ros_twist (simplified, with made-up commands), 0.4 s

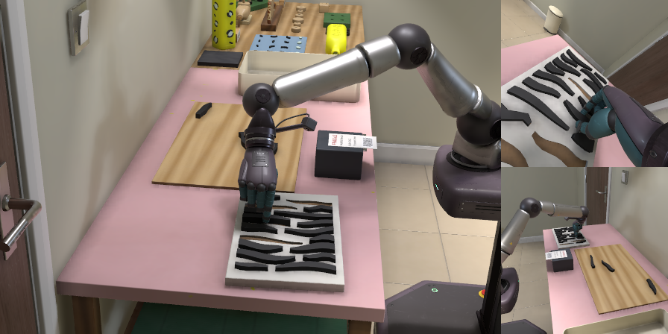R 547 434 34, -1 2 -100, -10 99 2, 5, tips 16 33 125, 16 59 125, 6 46 63, -10 43 56, -22 42 51. Base. Camera 428 1778 774, 10 -90 -42, -99 -12 2

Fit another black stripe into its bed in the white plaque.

twist: {linear: {x: 0.003, y: 0.000, z: 0.012}, angular: {x: 0.00, y: 0.00, z: -0.09}}
gripper: {position: 0.000}
thumb: {thumb_x: 0.000, thumb_y: 0.000, thumb_z: 0.000}
index: {index_x: 0.000, index_y: 0.000, index_z: 0.000}
middle: {middle_x: 0.000, middle_y: 0.000, middle_z: 0.000}
ring: {ring_x: 0.000, ring_y: 0.000, ring_z: 0.000}
little: {little_x: 0.000, little_y: 0.000, little_z: 0.000}
cmd_vel: {linear: {x: 0.000, y: 0.000}, angular: {z: 0.000}}
